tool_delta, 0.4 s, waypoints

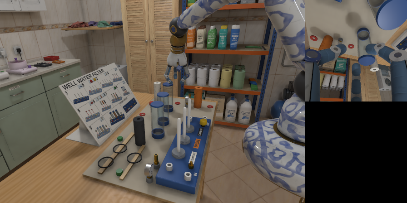R 100 286 881, 0 96 29, -85 -15 50, 40, tips 0 -28 146, 24 14 146, -24 14 146. Base. Camera 1308, -2 41 91, 100 4 0

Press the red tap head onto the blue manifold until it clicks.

R478553519496488430500t500500500i500500500m499500500 B500500500
